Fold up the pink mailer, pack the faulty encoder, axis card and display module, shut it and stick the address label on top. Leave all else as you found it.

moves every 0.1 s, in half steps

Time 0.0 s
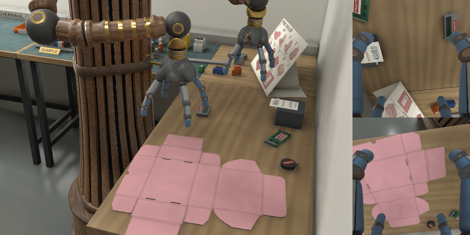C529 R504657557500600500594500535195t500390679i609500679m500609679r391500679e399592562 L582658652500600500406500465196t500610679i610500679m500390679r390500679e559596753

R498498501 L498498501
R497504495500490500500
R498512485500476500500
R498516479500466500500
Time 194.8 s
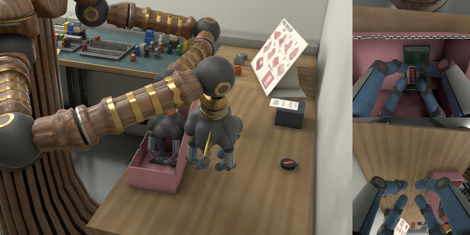C529 R527643462508594534446475581030t500475679i525500679m500525679r475500679e422606422 L497702549501600500447500585034t500526678i526500679m500473679r476500676e533618645

L492522506t500520500i524500499m500480500r473499502
Lt500520500i515500500m500486500r470500504
L496514505t500509500i507500500r468501506
Lt500501500m500498500r468502508
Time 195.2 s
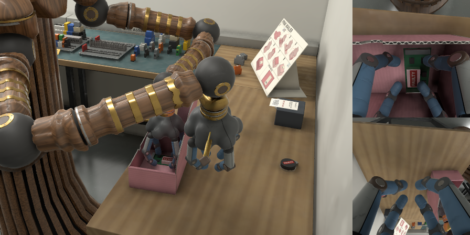C529 R527643462508594534447475581030t500475679i525500679m500525679r475500679e422606422 L496703549501600500447500585071t500547678i544500678m500456679r465499671e532619645

L500510506r469502509
L495480505r471502510
L484440504r475502510e504472499
L475404501r507500501e508448494
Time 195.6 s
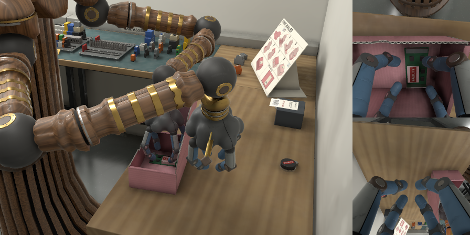C529 R527644462508594534446475581030t500475679i525500679m500525679r475500679e422606422 L494695549500600500447500585069t500545678i544500678m500456679r436501682e533616645

L470398504r517499498e507448491
L461410520r518499497e504456501
L451424542r511500498e502466515
L456438560r505500499e500470531
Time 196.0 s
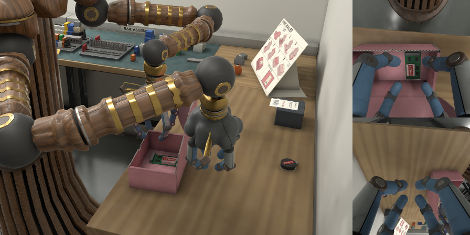C529 R527643462508594534447475581030t500475679i525500679m500525679r475500679e422605422 L485677555500600500447500585069t500544678i544500678m500456679r455500679e534606646

L469450572e500474554
L493462583i499500500e495480579
L516472592e488488604
L531478598e479490621
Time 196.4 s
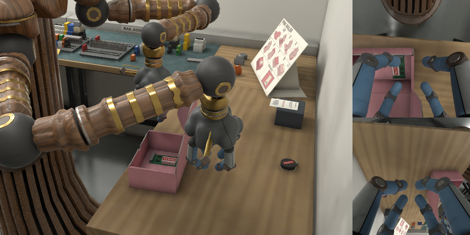C529 R527643462508594534446475581030t500475679i525500679m500525679r475500679e422606422 L486669572500600499447501585069t500544678i544500678m500456679r456500679e532601663

L537482598t500501500i501500500m500499500r499500500e470490622
L540490594e462496622
L546498590t500502500i503500500m500498500r498500500
L551508587t500503500i503500500m500497500r497500500
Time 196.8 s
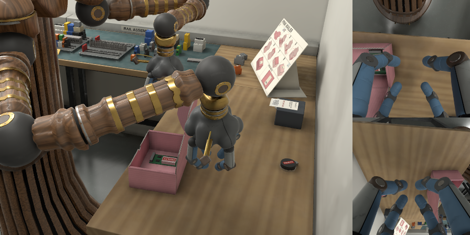C529 R527643462508594534446475581030t500475679i525500679m500525679r475500679e422605422 L495668592499600499447500585072t500546678i545500678m500455679r454500679e524600690

L557516584t500501500r498500500
L560520583t500504500i504500500m500496500r496500500
L559522581t500501500i502500500m500498500r498500500e439510585
L561522579501498498500t500505500i505500500m500495500r495500500e439502578
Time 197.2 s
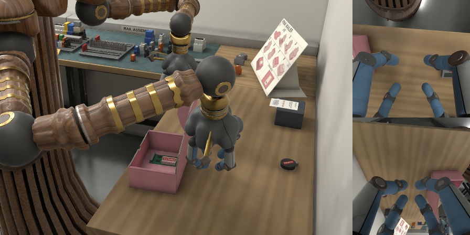C529 R527643462508594534446475581030t500475679i525500679m500525679r475500679e422605422 L508672610499600499447500585078t500549679i549500679m500451679r451500679e510604713

L560522581t500501500i502500500m500498500r498500500
L559522581t500506500i506500500m500494500r494500500
L561520579t500501500i502500500m500498500r498500500
L559524579t500506500i506500500m500494500r494500500
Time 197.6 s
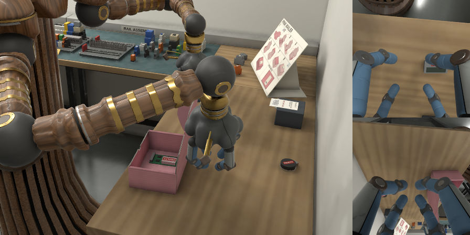C529 R527643462508594534447475581030t500475679i525500679m500525679r475500679e422606422 L522678628499600499447500585087t500553679i553500679m500447679r447500679e495606728

L559522579t500501500i502500500m500498500r499500500e455502535
L559522579502498499500t500506500i506500500m500494500r494500500e460496532
L559522581
L541514555
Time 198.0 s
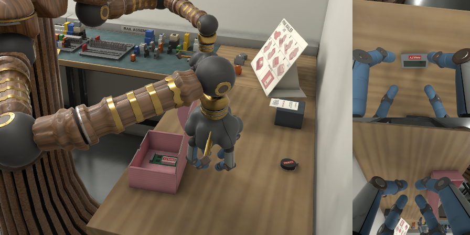C529 R527643462508594534447475581030t500475679i525500679m500525679r475500679e422606422 L535683645499600500446500584098t500559679i558500679m500442679r441500679e485607736

L514504523
hold
L497498497
hold
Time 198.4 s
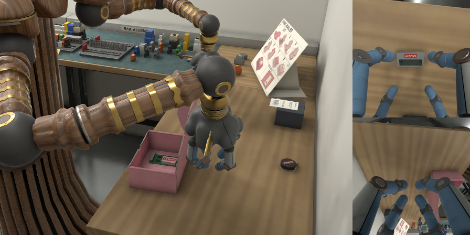C529 R527643462508594534447475581030t500475679i525500679m500525679r475500679e422606422 L536683646499600500446500584099t500559679i559500679m500441679r440500679e483607737

hold
hold
L496498499
hold
hold
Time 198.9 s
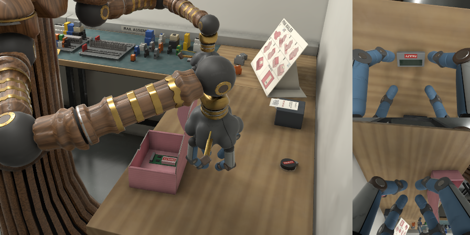C529 R527643462508594534447475581030t500475679i525500679m500525679r475500679e422606422 L536683646500600500446500584099t500559679i559500679m500441679r440500679e484607737

L498544499
L498588499
L498592499e502550492
L498570501t500498500i498500500m500503500r503500500
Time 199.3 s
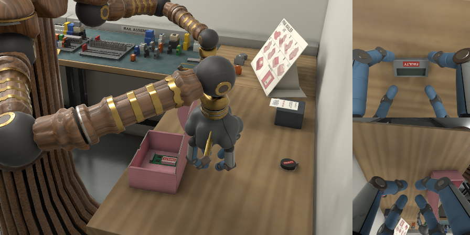C529 R527643462508594534447475581030t500475679i525500679m500525679r475500679e422606422 L536697646499600500446500584099t500559679i559500679m500441679r440500679e483615736

L496546501t500495500i495500500m500505500r505500500
L496526499m500505500r505500500
L498512499t500496500i495500500m500505500r505500500
Lt500496500i495500500m500505500r505500500
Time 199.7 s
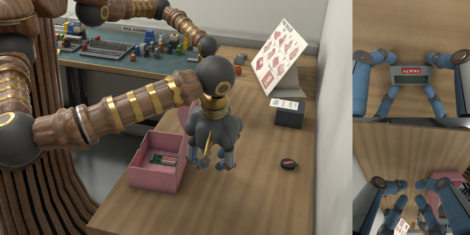C529 R527643462508594534447475581030t500475679i525500679m500525679r475500679e422606422 L536705646500600500446500584089t500554679i554500679m500446679r446500679e483619735

L498502501t500496500i495500500m500505500r505500500
Lt500496500i495500500m500505500r505500500
L498502499t500496500i496500500m500505500r505500500
Lt500496500i496500500m500505500r505500500
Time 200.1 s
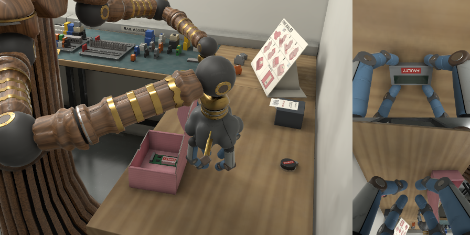C529 R527643462508594534447475581030t500475679i525500679m500525679r475500679e422606422 L536705646500600500446500584078t500549679i549500679m500452679r452500679e483620735

L498502501t500496500i496500500m500505500r505500500
Lt500501500i501500500m500501500r501500500
Lt500498500i496500499m500505499r505500499
Lt500495498i491499497m500509497r509501497
Lt500494498
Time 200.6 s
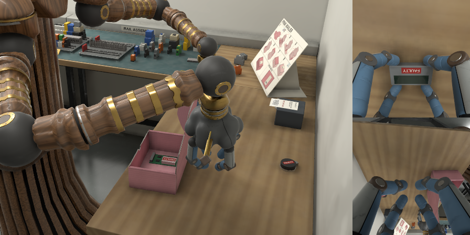C529 R527643462508594534447475581030t500475679i525500679m500525679r475500679e422606422 L535705646500600500446500584073t500547678i547501678m499455679r455499679e483620735

hold
L498500499m501507498
Lm502507498
L498486499r507502498
L498464499
L497438497
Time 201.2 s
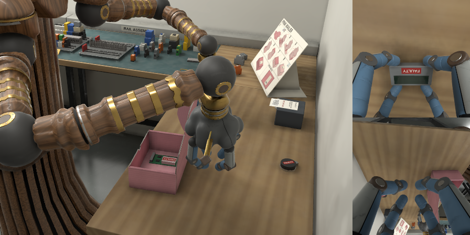C529 R527643462508594534447475581030t500475679i525500679m500525679r475500679e422606422 L535702646500600500446500584072t500547678i546501678m499455678r455499678e483618735

L492418492e510456503
L476420475e521456491
L458442449e532474482
L445460431e543488471
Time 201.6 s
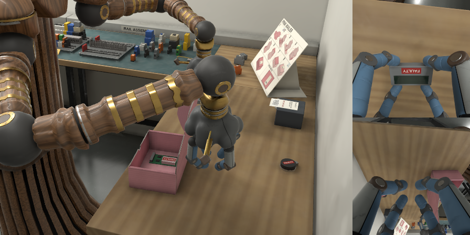C529 R527643462508594534447475581030t500475679i525500679m500525679r475500679e422606422 L531687640500600500446500584072t500547678i546501678m499455678r455499678e486610734

L438466425e549494464
L438466425i493498498m503507498r507503498e553494459
L438466425e560492448
L436468424e561494444
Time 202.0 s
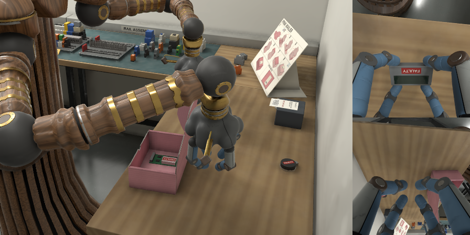C529 R527643462508594534447475581030t500475679i525500679m500525679r475500679e422606422 L519680626500600501446500584072t500547678i546501678m499455678r455499678e498608725

L437468422498502501500e563488437
L438466425e564488428
L438466425e565492416
L438466425i493497498m504506498r507504498e564484412
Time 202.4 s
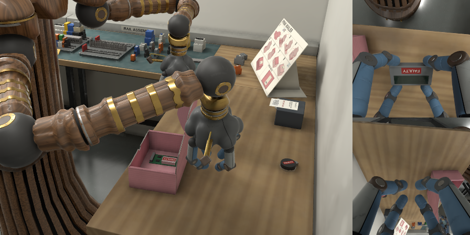C529 R527643462508594534447475581030t500475679i525500679m500525679r475500679e422606422 L504672606500600500446500584072t500547678i546501678m499455678r455500678e512605710

L438470425e562486405
L441474421e559490394
L446480419e554490388
L453494416
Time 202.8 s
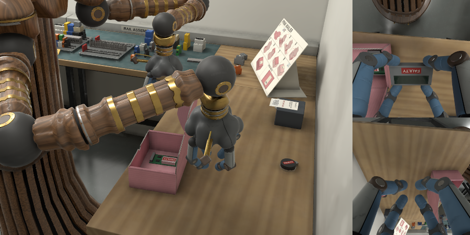C529 R527643462508594534447475581030t500475679i525500679m500525679r475500679e422605422 L492667589500600500446500584072t500547678i546501678m500455678r455500678e525601687

L460508412
L465516409
L470520407e523512382
L480520407e514508390
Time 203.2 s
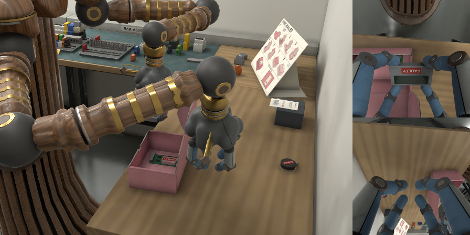C529 R527643462508594534447475581030t500475679i525500679m500525679r475500679e422606422 L484670568500600501446499584072t500547678i546501678m500455678r455500678e533603660

L493518405t500495498m504506498r506505498
L502518403
L506520404
L508520405e494510415
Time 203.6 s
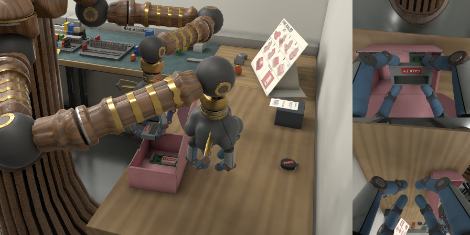C529 R527643462508594534447475581030t500475679i525500679m500525679r475500679e422606422 L484675546499600501446499584072t500547678i546501678m499455678r455500678e534606637

L510520403498502499500e491506414
L508514425
L503504468
hold
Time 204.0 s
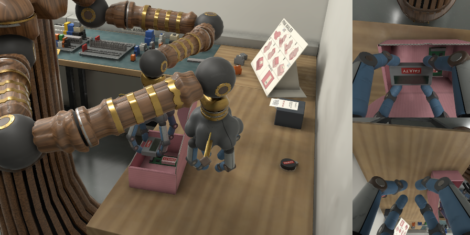C529 R527644461508594534447475581030t500475679i525500679m500525679r475500679e422606422 L486678530499600501447499585072t500547678i546501678m499455678r455500678e532607623

hold
L501498504
hold
hold
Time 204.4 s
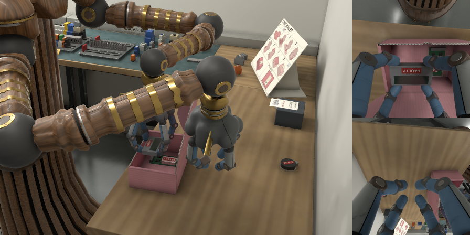C529 R527643462508594534446475581030t500475679i525500679m500525679r475500679e422606422 L486678531499600500447500585072t500547678i546501678m499455678r455500678e532607624

L501498502
hold
hold
hold
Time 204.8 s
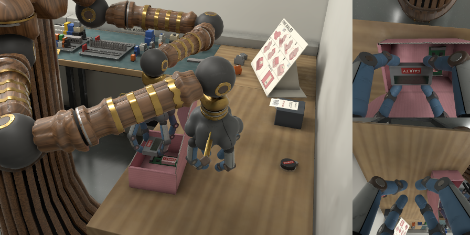C529 R527643462508594534447475581030t500475679i525500679m500525679r475500679e422606422 L486678531499600500447500585072t500547678i546501678m499455678r455500678e533607625

hold
L513538499
L524576496
L519590499e495550505
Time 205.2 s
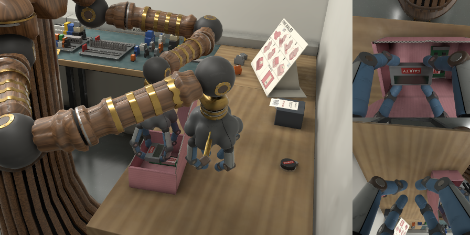C529 R527643462508594534446475581030t500475679i525500679m500525679r475500679e422606422 L488684531499600500447499585072t500547678i546501678m499455678r455500678e532612625

L508584500e494540500
L499568502
L497552503
L499534504
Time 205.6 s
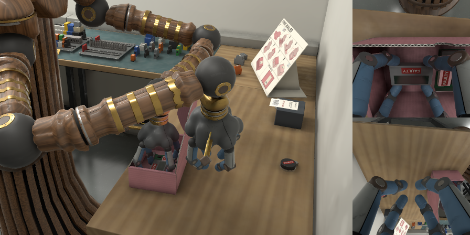C529 R527643462508594534447475581030t500475679i525500679m500525679r475500679e422606422 L490702530499600500447499585072t500547678i546501678m499455678r455500678e531620625

L499520504t500496499i494497499m504504499r505503499
L499506502t500499500i498499500m501502500r502501500
Lt500501500i501500500m500499500r499500500
Lt500501500i501500500m500499500r498500500
Lt500502500i502500500m500498500r498500500
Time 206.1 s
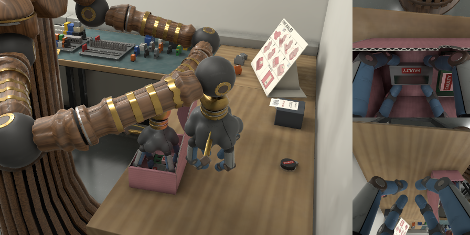C529 R527643462508594534446475581030t500475679i525500679m500525679r475500679e422606422 L490705530500600500447500585074t500548678i547502678m499455678r454500678e531622625

Lt500502500i503499500m501497500r497501500
Lt500504500i504499500m501496500r496501500
Lm501496500r496501500
Lt500501500m500498500r496501500
Lt500499500
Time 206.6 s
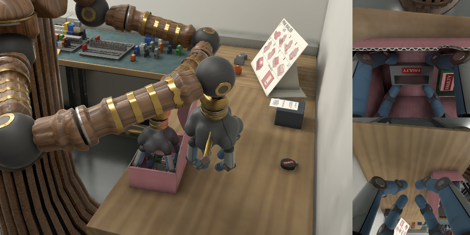C529 R527643462508594534447475581030t500475679i525500679m500525679r475500679e422606422 L490705530500600500447500585082t500552678i552501678m500450678r449501678e531622626

Lr499500500
Lr501500500
hold
Lr501499500
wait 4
L497500503
hold
hold
L499498504r500501500
hold
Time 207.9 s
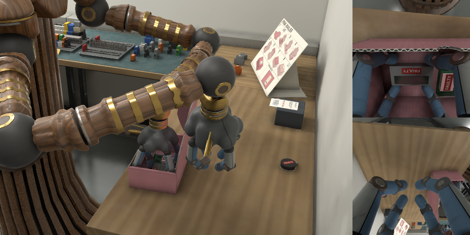C529 R527643462508594534447475581030t500475679i525500679m500525679r475500679e422606422 L490705530500600500447500585082t500551678i552501678m499450678r450500678e531622626

L496476507m500499500r499501500
L490432512t500501500i501500500m500498500r498500500e508460502
L487404517m500497500
L485398525
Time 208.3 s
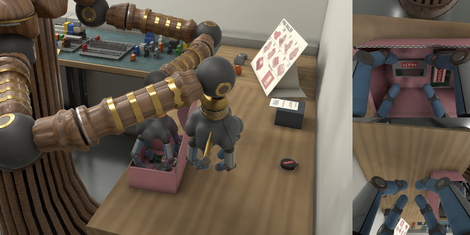C529 R527643462508594534446475581030t500475679i525500679m500525679r475500679e422606422 L489693532500600500447500585084t500552678i552501678m499448678r448500678e532615627

L482414543t500499500i498499500m501502500r501500500
L478436571t500496500i493499499m501508499r506500499e509468550
L477452591i496499500m500504500r504500500e508474569
L477458597t500498500i497500500m500503500e506476576
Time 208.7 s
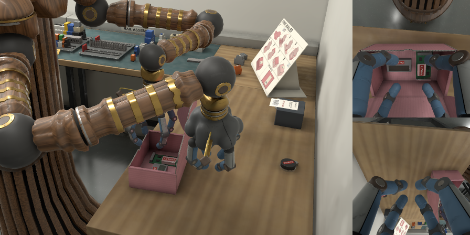C529 R527643462508594534446475581030t500475679i525500679m500525679r475500679e422605422 L484677546500600499447501585077t500549678i548500678m500452678r451500678e534607638

L485464600t500500501i500500501m500500501r500500501e501480579
L497466599t500499500i498500500m500502500r501500500e497486593
L514470599t500495499i493500498m500507498r506500498e491484607
L526474601t500499500i499500500m500502500r501500500
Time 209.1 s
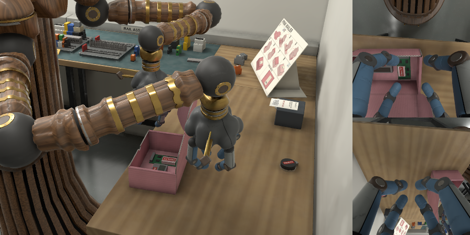C529 R527643462508594534446475581030t500475679i525500679m500525679r475500679e422605422 L484670567500600499447501585074t500547678i546500678m500454678r453500678e533603659

L535478599i502500501m500498501
L543480593
L554486581
L569496565e463498596
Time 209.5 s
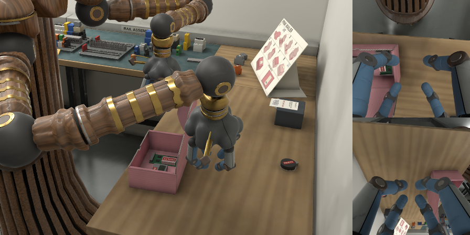C529 R527643462508594534446475581030t500475679i525500679m500525679r475500679e422606422 L493666586499600499447501585075t500547679i548500679m500453679r453500678e526602685

L582508548e467500574
L592514534
L598516521
L598518506
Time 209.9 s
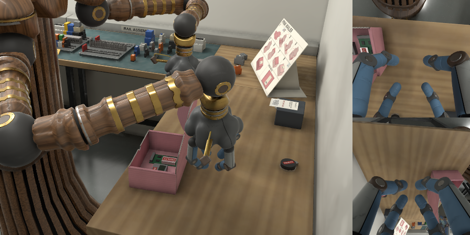C529 R527643462508594534447475581030t500475679i525500679m500525679r475500679e422606422 L513669594499600500447500585076t500547679i548500679m500453679r453500678e520604698

L596516491e506504485
L592514476501502498500e517498469
L590514461501504496500
L589514448499506496500
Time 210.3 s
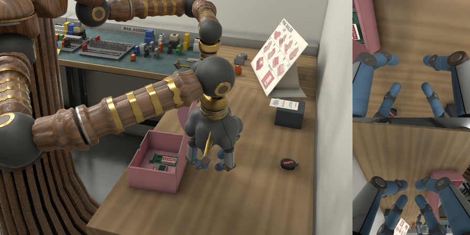C529 R527644462508594534447475581030t500475679i525500679m500525679r475500679e422606422 L533673590498600500448499586076t500547679i548500679m500453679r453500678e522605693

L590510444
L588512444499504498500e529504427
L588512444499506498500e527500425
L588512444e526500420
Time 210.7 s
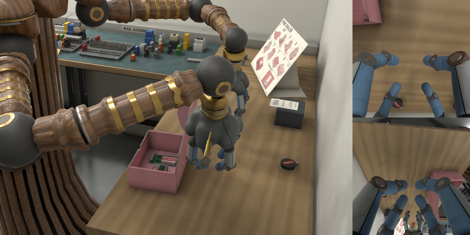C529 R527643462508594534447475581030t500475679i525500679m500525679r475500679e422606422 L554675578498600500452499588076t500547679i548500679m500453679r453500678e528605679

L586514443499504496500e523506419
L587512441499506496500e520508414
L588510444e516506413
L588516444499504498500e513508408
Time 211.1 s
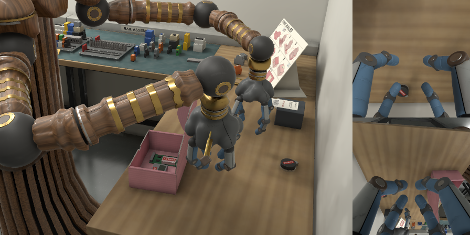C529 R527643462508594534447475581030t500475679i525500679m500525679r475500679e422605422 L573678566498600500455499589076t500547679i548500679m500453679r453500678e532606662

L588514444499504498500e512502397
L587512441499504496500
L584510444499504496500
L576510451499504496500
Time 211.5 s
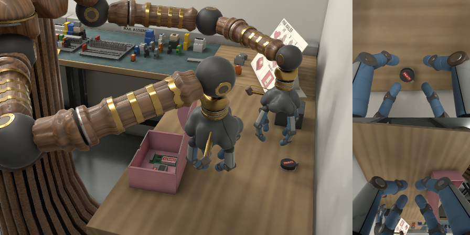C529 R527643462508594534447475581030t500475679i525500679m500525679r475500679e422606422 L593681554497600500458499591076t500547679i548500679m500453679r453500678e534607640

L566508458499504496500
L537504473
L509500490
L498498499
